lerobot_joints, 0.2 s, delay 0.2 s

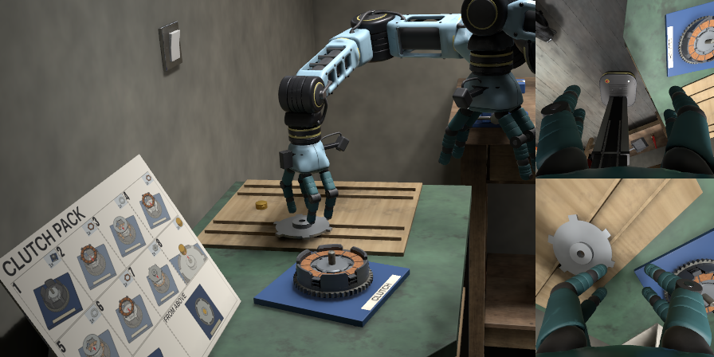R joints 36 90 -46 106 -93 80 123, 396 -453 88, 0 1 -100, 29 96 1, 48, tips 19 -31 131, 19 33 131, -19 33 131, -19 -34 131. L joints 99 2 -81 84 -82 100 -6, 404 -77 250, 0 0 -100, 0 -100 0, 112, tips 19 66 131, 19 -66 131, -19 -66 131, -19 66 131. Torso joints 738. Base. Camera 1408 483 628, -66 -68 -33, -70 71 -8
{"right_j1.pos": 35.7, "right_j2.pos": 90.0, "right_j3.pos": -45.5, "right_j4.pos": 106.3, "right_j5.pos": -92.6, "right_j6.pos": 80.1, "right_j7.pos": 123.1, "right_grip.pos": 43, "right_thumb_x.pos": 18.8, "right_thumb_y.pos": -30.6, "right_thumb_z.pos": 131.0, "right_index_x.pos": 18.6, "right_index_y.pos": 33.4, "right_index_z.pos": 131.3, "right_middle_x.pos": -18.6, "right_middle_y.pos": 33.0, "right_middle_z.pos": 131.3, "right_ring_x.pos": -18.6, "right_ring_y.pos": -34.2, "right_ring_z.pos": 131.5, "left_j1.pos": 99.2, "left_j2.pos": 2.3, "left_j3.pos": -81.1, "left_j4.pos": 84.4, "left_j5.pos": -81.6, "left_j6.pos": 100.0, "left_j7.pos": -6.4, "left_grip.pos": 100, "left_thumb_x.pos": 18.6, "left_thumb_y.pos": 66.1, "left_thumb_z.pos": 131.0, "left_index_x.pos": 18.6, "left_index_y.pos": -66.1, "left_index_z.pos": 131.0, "left_middle_x.pos": -18.6, "left_middle_y.pos": -66.1, "left_middle_z.pos": 131.0, "left_ring_x.pos": -18.6, "left_ring_y.pos": 66.2, "left_ring_z.pos": 131.0, "t1.pos": 737.8, "forward.pos": 0.0, "left.pos": 0.0, "turn_left.pos": 0.0}

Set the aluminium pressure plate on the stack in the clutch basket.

{"right_j1.pos": 30.7, "right_j2.pos": 101.9, "right_j3.pos": -53.0, "right_j4.pos": 104.1, "right_j5.pos": -85.0, "right_j6.pos": 66.5, "right_j7.pos": 112.1, "right_grip.pos": 32, "right_thumb_x.pos": 18.8, "right_thumb_y.pos": -26.8, "right_thumb_z.pos": 131.0, "right_index_x.pos": 18.6, "right_index_y.pos": 27.2, "right_index_z.pos": 130.8, "right_middle_x.pos": -18.6, "right_middle_y.pos": 26.9, "right_middle_z.pos": 130.8, "right_ring_x.pos": -18.6, "right_ring_y.pos": -27.6, "right_ring_z.pos": 131.0, "left_j1.pos": 99.2, "left_j2.pos": 2.3, "left_j3.pos": -81.1, "left_j4.pos": 84.3, "left_j5.pos": -81.7, "left_j6.pos": 100.0, "left_j7.pos": -6.5, "left_grip.pos": 100, "left_thumb_x.pos": 18.6, "left_thumb_y.pos": 66.1, "left_thumb_z.pos": 131.0, "left_index_x.pos": 18.6, "left_index_y.pos": -66.1, "left_index_z.pos": 131.0, "left_middle_x.pos": -18.6, "left_middle_y.pos": -66.1, "left_middle_z.pos": 131.0, "left_ring_x.pos": -18.6, "left_ring_y.pos": 66.2, "left_ring_z.pos": 131.0, "t1.pos": 737.8, "forward.pos": 0.1, "left.pos": -0.2, "turn_left.pos": 0.0}
